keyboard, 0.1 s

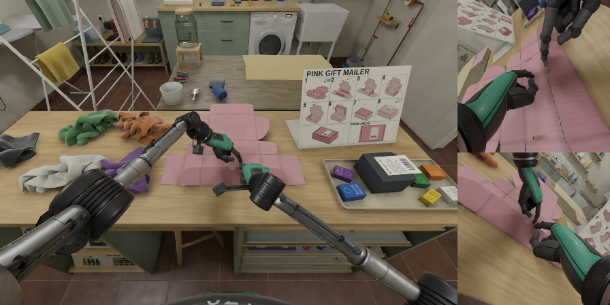R 61 531 342, -1 99 12, -3 -12 99, 0, tips 33 78 94, 31 119 117, 6 40 64, -10 37 59, -22 37 55. L -21 562 476, 0 100 0, -98 0 -20, 0, tips 33 -78 94, 29 -113 120, 6 -40 64, -10 -37 59, -22 -38 54. Base. Head 0 46. Camera 572, 0 73 68, 100 0 0

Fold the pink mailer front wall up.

R> d1 r5 s13 k1 q1
